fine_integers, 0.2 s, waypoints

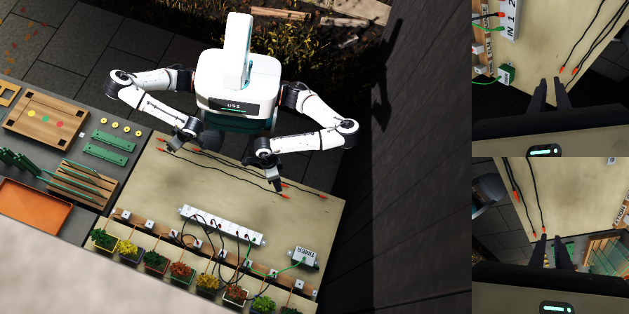R 292 -236 163, -5 -41 -91, 87 -46 16, 19. L 396 222 161, 20 33 -92, -91 -29 -30, 19. Base. Camera 990 117 1793, -39 -5 -92, -15 99 2
29187,-23558,16265,24010,13953,-3657,1915,39581,22166,16134,-22486,15807,427,1867,0,0,0

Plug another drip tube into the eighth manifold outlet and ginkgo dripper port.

28149,-24841,14019,23173,14381,-4879,1915,38766,22349,13794,-20975,16757,1968,1867,-1,-2,-1
